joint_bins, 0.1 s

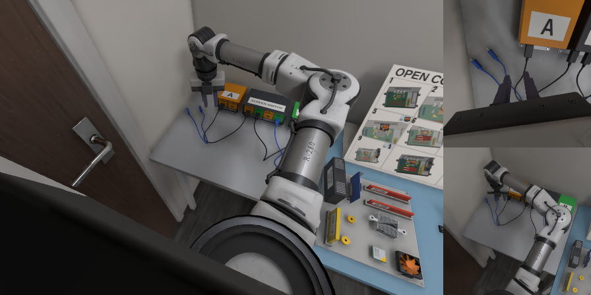R joints 14 98 -93 88 -85 89 -127, 739 272 85, 4 -5 -100, 35 -94 6, 26. Torso joints 555. Camera 238 27 574, 54 22 -81, 37 -93 0

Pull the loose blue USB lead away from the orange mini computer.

129 127 129 134 128 127 120 61 128
